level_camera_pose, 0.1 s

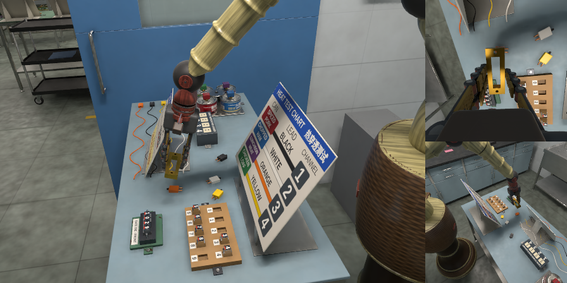R -138 567 816, -24 97 4, 97 24 -2, 37. Base. Camera 1566, -2 52 85, 100 4 0
R466642454476597504597524498037 B500500500

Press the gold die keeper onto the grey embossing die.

R459641441483599500598517504026
